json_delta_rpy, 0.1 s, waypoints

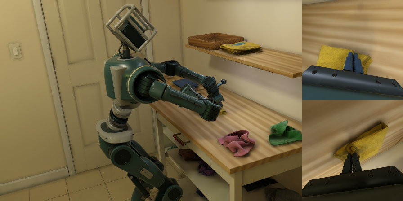R 451 -23 826, 61 26 -75, 1 94 33, 4. L 565 -22 828, 50 30 -81, -1 -94 -35, 5. Base. Camera -388 -1562 1524, 30 89 -33, 93 -35 -9

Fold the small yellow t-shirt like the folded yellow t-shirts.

{"right": {"position": {"x": -0.4, "y": -0.3, "z": 0.3}, "rotation": {"roll": 0.1, "pitch": 0.0, "yaw": 0.0}, "grip": 0.00}, "left": {"position": {"x": 0.4, "y": -1.6, "z": -0.3}, "rotation": {"roll": -0.4, "pitch": -0.3, "yaw": -0.1}, "grip": 0.00}, "base": {"forward": 0.2, "left": -0.7, "turn_left": 0.0}}
